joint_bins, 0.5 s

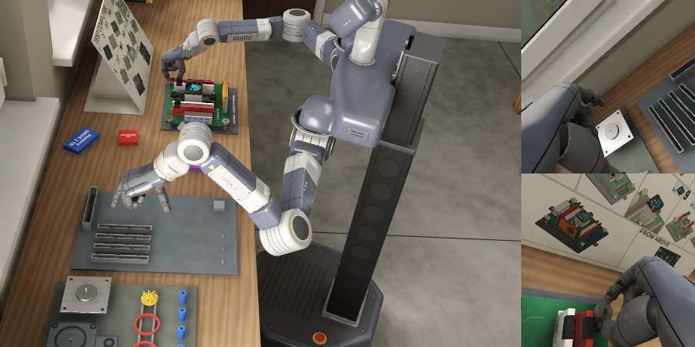R joints 36 83 -90 68 60 -57 41, 667 -211 41, 0 0 -100, 100 -2 0, 8, tips 16 30 124, 16 60 125, 7 45 63, -10 43 56, -22 42 51. L joints 93 84 -46 85 74 -96 3, 380 573 252, 0 1 -100, -94 -34 -1, 72, tips 15 13 123, 15 -106 123, 6 -43 74, -10 -40 66, -21 -39 59. Torso joints 456. Base. Camera -116 1498 1293, 18 -73 -66, -94 -33 11

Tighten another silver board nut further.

128 128 128 128 128 128 128 0 128 128 128 128 128 128 128 128 128 128 128 128 128 128 128 128 128 128 128 128 128 128 192 128 128 128 128 128 128 128 128 128 128 128 128 128 128 128 128 128 128 128
